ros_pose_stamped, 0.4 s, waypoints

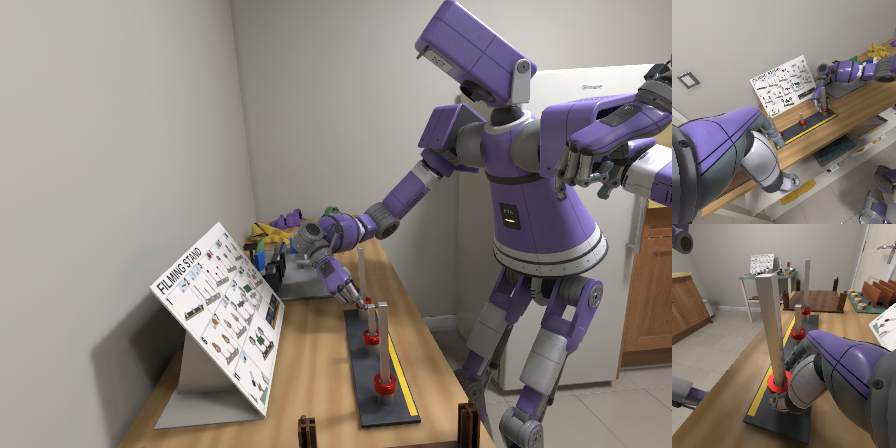R 436 -112 856, -54 24 -81, 40 91 0, 21, tips 16 22 124, 16 70 125, 7 45 62, -10 44 56. L 259 294 1163, -13 -22 -97, -86 50 0, 29, tips 15 -16 124, 15 -78 125, 7 -43 74, -10 -40 66. Base. Camera 857 626 1283, -43 -87 -25, -89 46 -6
right_pose: {position: {x: 0.4362, y: -0.1123, z: 0.8560}, orientation: {x: -0.196, y: -0.930, z: -0.065, w: 0.305}}
right_gripper: {position: 0.0209}
right_thumb: {thumb_x: 0.0162, thumb_y: 0.0216, thumb_z: 0.1244}
right_index: {index_x: 0.0161, index_y: 0.0702, index_z: 0.1255}
right_middle: {middle_x: 0.0068, middle_y: 0.0448, middle_z: 0.0625}
right_ring: {ring_x: -0.0100, ring_y: 0.0436, ring_z: 0.0556}
left_pose: {position: {x: 0.2591, y: 0.2945, z: 1.1629}, orientation: {x: 0.494, y: -0.860, z: 0.063, w: 0.111}}
left_gripper: {position: 0.0295}
left_thumb: {thumb_x: 0.0148, thumb_y: -0.0160, thumb_z: 0.1240}
left_index: {index_x: 0.0148, index_y: -0.0776, index_z: 0.1252}
left_middle: {middle_x: 0.0066, middle_y: -0.0434, middle_z: 0.0741}
left_ring: {ring_x: -0.0098, ring_y: -0.0402, ring_z: 0.0662}
base: {forward: 0.0000, left: 0.0000, turn_left: 0.000}

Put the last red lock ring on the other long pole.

right_pose: {position: {x: 0.4346, y: -0.1159, z: 0.8545}, orientation: {x: -0.584, y: -0.751, z: -0.188, w: 0.245}}
right_gripper: {position: 0.0200}
right_thumb: {thumb_x: 0.0150, thumb_y: 0.0224, thumb_z: 0.1244}
right_index: {index_x: 0.0143, index_y: 0.0703, index_z: 0.1254}
right_middle: {middle_x: 0.0068, middle_y: 0.0448, middle_z: 0.0624}
right_ring: {ring_x: -0.0099, ring_y: 0.0437, ring_z: 0.0556}
left_pose: {position: {x: 0.2588, y: 0.2938, z: 1.1632}, orientation: {x: 0.494, y: -0.860, z: 0.063, w: 0.110}}
left_thumb: {thumb_x: 0.0142, thumb_y: -0.0155, thumb_z: 0.1240}
left_index: {index_x: 0.0148, index_y: -0.0777, index_z: 0.1252}
left_middle: {middle_x: 0.0066, middle_y: -0.0432, middle_z: 0.0738}
left_ring: {ring_x: -0.0099, ring_y: -0.0401, ring_z: 0.0654}
base: {forward: -0.0001, left: -0.0001, turn_left: 0.000}
